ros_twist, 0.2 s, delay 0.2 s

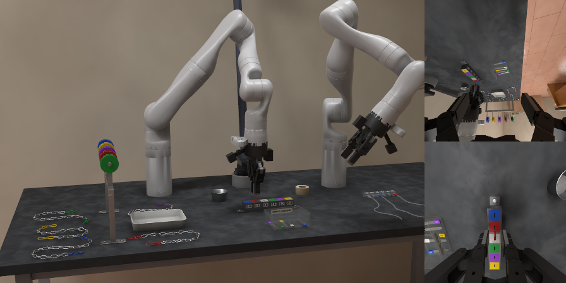R 317 -30 83, 0 0 -100, -100 -9 0, 22. L 477 217 201, -11 -61 -78, 98 -18 0, 85. Camera 2021 -411 555, -97 14 -18, 14 99 -1

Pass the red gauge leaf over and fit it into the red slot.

right_twist: {linear: {x: 0.017, y: -0.005, z: 0.107}, angular: {x: 0.24, y: -0.11, z: 0.00}}
right_gripper: {position: 0.085}
left_twist: {linear: {x: 0.000, y: 0.000, z: 0.000}, angular: {x: 0.00, y: 0.00, z: 0.00}}
left_gripper: {position: 0.085}
